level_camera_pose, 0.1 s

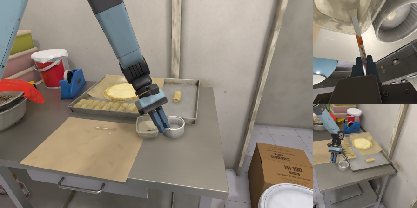R 11 388 507, 41 82 -40, 79 -9 61, 11. Camera 471, -2 50 87, 100 4 0
R503597377541582460579491561011

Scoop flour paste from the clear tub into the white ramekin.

R501602379532591472580490560007
